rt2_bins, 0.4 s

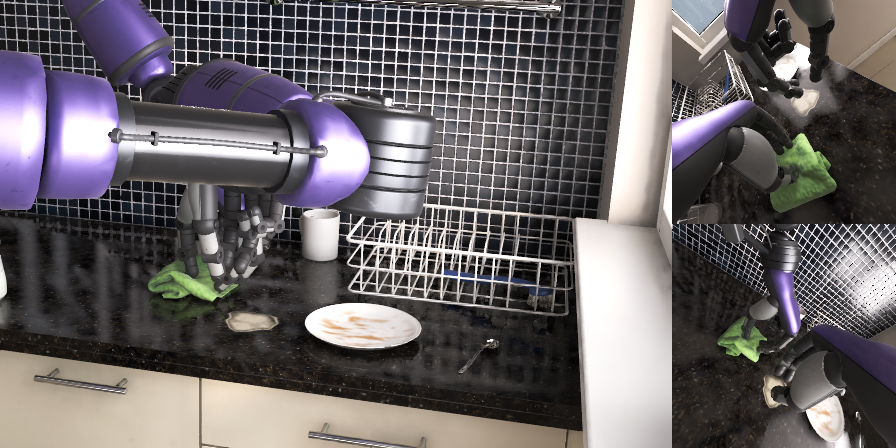R 634 196 112, 0 1 -100, 84 54 1, 24, tips 26 57 218, 41 107 219, 11 107 219, -17 71 116, -37 68 104. L 677 361 36, -13 14 -98, -66 73 19, 41, tips 27 -49 217, 42 -116 220, 11 -115 219, -17 -71 115, -37 -68 104. Camera -12 -1170 614, 52 81 -27, 85 -53 4

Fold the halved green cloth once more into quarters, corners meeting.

0 128 128 128 128 128 128 219 128 128 128 128 128 128 128 128 128 128 128 128 128 128 128 128 128 128 131 130 127 211 129 123 128 128 132 128 128 132 128 128 128 128 128 128 128
